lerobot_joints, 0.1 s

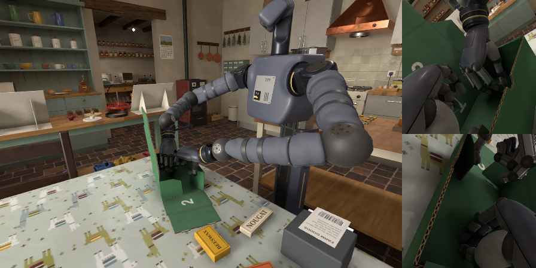R joints 61 37 -81 91 87 -48 -34, 515 -61 17, 2 1 -100, 20 98 1, 1, tips 15 40 124, 21 56 125, 4 56 125, -12 57 121, -28 60 109. L joints 59 50 -88 109 39 -12 26, 503 44 70, 25 -40 -88, -48 74 -47, 34, tips 15 -13 109, 15 -80 110, 6 -44 74, -10 -40 66, -21 -39 60. Torso joints 652. Base. Camera 699 728 433, -35 -88 -30, -93 38 -1
{"right_j1.pos": 61.3, "right_j2.pos": 36.5, "right_j3.pos": -81.3, "right_j4.pos": 90.5, "right_j5.pos": 86.6, "right_j6.pos": -47.9, "right_j7.pos": -33.6, "right_grip.pos": 2, "right_thumb_x.pos": 14.7, "right_thumb_y.pos": 39.9, "right_thumb_z.pos": 123.8, "right_index_x.pos": 21.1, "right_index_y.pos": 56.4, "right_index_z.pos": 125.2, "right_middle_x.pos": 3.7, "right_middle_y.pos": 56.2, "right_middle_z.pos": 125.4, "right_ring_x.pos": -12.0, "right_ring_y.pos": 57.5, "right_ring_z.pos": 121.4, "right_little_x.pos": -27.7, "right_little_y.pos": 59.6, "right_little_z.pos": 109.1, "left_j1.pos": 58.6, "left_j2.pos": 49.6, "left_j3.pos": -88.2, "left_j4.pos": 109.4, "left_j5.pos": 38.9, "left_j6.pos": -12.4, "left_j7.pos": 26.4, "left_grip.pos": 36, "left_thumb_x.pos": 14.8, "left_thumb_y.pos": -12.9, "left_thumb_z.pos": 109.4, "left_index_x.pos": 15.4, "left_index_y.pos": -80.4, "left_index_z.pos": 110.3, "left_middle_x.pos": 5.9, "left_middle_y.pos": -43.7, "left_middle_z.pos": 73.9, "left_ring_x.pos": -9.8, "left_ring_y.pos": -40.3, "left_ring_z.pos": 65.9, "left_little_x.pos": -21.2, "left_little_y.pos": -39.2, "left_little_z.pos": 59.6, "t1.pos": 651.9, "forward.pos": 0.0, "left.pos": 0.0, "turn_left.pos": 0.0}

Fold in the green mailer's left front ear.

{"right_j1.pos": 59.7, "right_j2.pos": 36.2, "right_j3.pos": -82.0, "right_j4.pos": 88.5, "right_j5.pos": 86.9, "right_j6.pos": -47.4, "right_j7.pos": -35.7, "right_grip.pos": 31, "right_thumb_x.pos": 17.2, "right_thumb_y.pos": 15.4, "right_thumb_z.pos": 126.8, "right_index_x.pos": 21.2, "right_index_y.pos": 63.3, "right_index_z.pos": 127.2, "right_middle_x.pos": 3.6, "right_middle_y.pos": 58.0, "right_middle_z.pos": 126.3, "right_ring_x.pos": -12.0, "right_ring_y.pos": 57.4, "right_ring_z.pos": 121.4, "right_little_x.pos": -27.8, "right_little_y.pos": 60.0, "right_little_z.pos": 109.0, "left_j1.pos": 54.7, "left_j2.pos": 49.2, "left_j3.pos": -84.6, "left_j4.pos": 111.5, "left_j5.pos": 35.8, "left_j6.pos": -15.2, "left_j7.pos": 27.6, "left_grip.pos": 35, "left_thumb_x.pos": 15.7, "left_thumb_y.pos": -13.6, "left_thumb_z.pos": 109.7, "left_index_x.pos": 15.4, "left_index_y.pos": -80.5, "left_index_z.pos": 110.3, "left_middle_x.pos": 5.9, "left_middle_y.pos": -43.8, "left_middle_z.pos": 74.4, "left_ring_x.pos": -9.8, "left_ring_y.pos": -40.4, "left_ring_z.pos": 66.2, "left_little_x.pos": -20.9, "left_little_y.pos": -39.2, "left_little_z.pos": 59.9, "t1.pos": 650.6, "forward.pos": 0.0, "left.pos": 0.0, "turn_left.pos": 0.0}
